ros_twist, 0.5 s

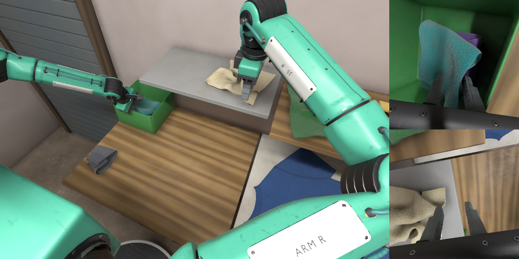R 612 -270 432, 10 -1 -99, -99 0 -10, 36. L 697 254 97, 46 -1 -89, -89 0 -46, 30. Base. Camera 119 -328 808, 60 27 -75, 41 -91 -1

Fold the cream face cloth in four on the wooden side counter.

right_twist: {linear: {x: 0.000, y: 0.000, z: 0.000}, angular: {x: 0.00, y: 0.00, z: 0.00}}
right_gripper: {position: 0.036}
left_twist: {linear: {x: 0.001, y: 0.000, z: 0.007}, angular: {x: 0.00, y: 0.01, z: 0.00}}
left_gripper: {position: 0.030}
cmd_vel: {linear: {x: 0.000, y: 0.000}, angular: {z: 0.000}}
